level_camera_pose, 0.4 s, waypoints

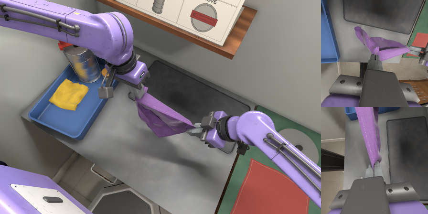R 127 580 209, -54 81 24, 40 -1 92, 6. L -46 475 286, 21 98 -3, 84 -20 -51, 2. Base. Camera 798, 4 89 45, 100 -4 0
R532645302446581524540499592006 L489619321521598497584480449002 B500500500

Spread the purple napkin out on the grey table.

R539634305460590518541500591004 L491620327524597492585475454000
